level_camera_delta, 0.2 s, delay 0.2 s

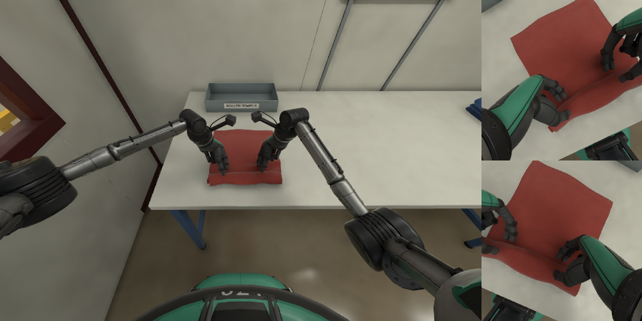R 79 499 386, -27 82 -51, -2 52 85, 25, tips 15 27 124, 24 67 125, 6 67 125, -10 40 66, -22 40 58. L -62 501 374, 27 82 -50, -4 -51 -86, 25, tips 15 -27 124, 24 -67 125, 6 -66 125, -10 -41 64, -21 -39 58. Base. Head 0 46. Camera 1339, 0 77 64, 100 0 0

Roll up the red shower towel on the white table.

R500489502516499501499t500500500i500500500m500500500r500500499l500500500 L499489502516501498499t500500500i500500500m500499500r500500502l501500501 B500500500
